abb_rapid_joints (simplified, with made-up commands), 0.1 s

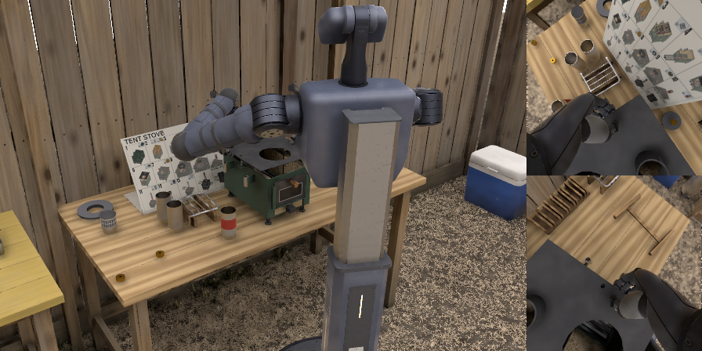R joints 73 12 -81 79 67 -84 129, 562 50 972, -16 60 -78, 43 -67 -60, 6, tips 16 54 119, 21 79 126, 4 71 125, -12 72 122, -28 77 110. L joints 45 47 -44 98 55 -96 153, 572 279 972, 41 -51 -76, 28 -72 64, 8, tips 16 -53 120, 21 -81 127, 4 -72 126, -13 -73 122, -28 -79 108. Torso joints 779. Base. Camera -1336 479 1836, 88 -15 -46, -16 -99 1
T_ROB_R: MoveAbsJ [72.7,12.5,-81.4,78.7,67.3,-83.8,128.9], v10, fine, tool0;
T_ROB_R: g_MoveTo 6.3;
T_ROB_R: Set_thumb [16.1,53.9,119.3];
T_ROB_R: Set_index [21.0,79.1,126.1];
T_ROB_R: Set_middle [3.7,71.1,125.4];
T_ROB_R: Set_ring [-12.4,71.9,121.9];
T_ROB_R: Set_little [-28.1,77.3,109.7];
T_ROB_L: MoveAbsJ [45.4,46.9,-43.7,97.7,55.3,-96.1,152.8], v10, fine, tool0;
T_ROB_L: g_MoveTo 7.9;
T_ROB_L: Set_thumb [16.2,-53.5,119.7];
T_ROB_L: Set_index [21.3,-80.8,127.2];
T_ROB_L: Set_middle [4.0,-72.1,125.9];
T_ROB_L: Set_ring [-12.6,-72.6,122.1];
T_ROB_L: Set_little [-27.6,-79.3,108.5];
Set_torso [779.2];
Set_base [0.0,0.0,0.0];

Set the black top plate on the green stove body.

T_ROB_R: MoveAbsJ [72.0,12.6,-81.7,78.8,66.5,-83.3,129.1], v40, fine, tool0;
T_ROB_R: g_MoveTo 0.0;
T_ROB_R: Set_thumb [16.1,55.8,118.4];
T_ROB_R: Set_index [21.1,73.2,126.2];
T_ROB_R: Set_middle [3.8,69.9,125.6];
T_ROB_R: Set_ring [-12.2,70.7,121.6];
T_ROB_R: Set_little [-27.3,73.7,109.8];
T_ROB_L: MoveAbsJ [44.7,46.6,-44.0,97.8,54.6,-96.0,153.6], v40, fine, tool0;
T_ROB_L: g_MoveTo 5.2;
T_ROB_L: Set_thumb [16.1,-53.6,119.6];
T_ROB_L: Set_index [21.1,-76.8,127.0];
T_ROB_L: Set_middle [4.1,-71.5,125.1];
T_ROB_L: Set_ring [-12.5,-71.6,121.7];
T_ROB_L: Set_little [-28.3,-76.4,108.7];
